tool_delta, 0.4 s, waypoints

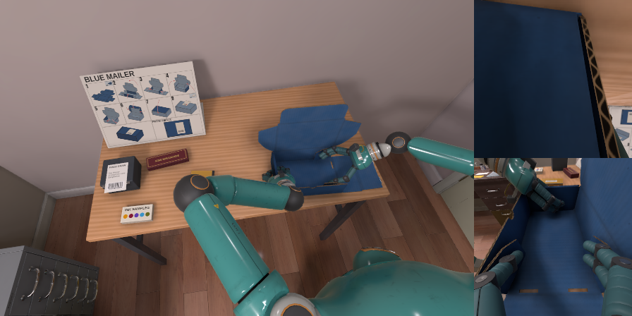R 296 830 451, -82 57 -7, -9 0 100, 94, tips 0 -56 146, 12 55 147, -12 56 147. L 104 853 455, -9 67 74, -99 0 -12, 4, tips 0 12 144, 12 -8 143, -12 -8 146. Base. Camera 880, -4 85 52, 100 5 0

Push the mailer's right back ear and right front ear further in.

R476502468500500500502t500498500i500501501m500501500 L507501506500495501496t500479489i500511495m500519490 B500500499
